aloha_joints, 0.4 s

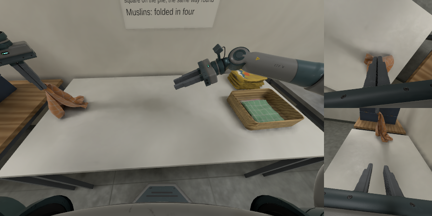R joints 92 53 -92 110 -44 41 -54, 573 -71 249, 2 88 -47, 100 -2 0, 31. L joints 126 71 -112 95 102 -101 -115, 533 540 266, 0 0 -100, -67 74 -1, 1. Torso joints 654. Base. Head 0 49. Camera 133 1 576, 66 0 -75, 0 -100 0
[2.195, 1.248, -1.957, 1.657, 1.778, -1.754, -2.011, 0.01, 1.608, 0.929, -1.611, 1.919, -0.760, 0.715, -0.946, 0.24, 0.654, 0.000, 0.000, 0.000, -0.001, 0.850]

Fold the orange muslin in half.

[2.306, 1.113, -1.920, 1.613, 1.903, -1.874, -1.741, 0.00, 1.609, 0.929, -1.611, 1.920, -0.760, 0.715, -0.945, 0.24, 0.654, 0.000, 0.000, 0.000, -0.001, 0.848]
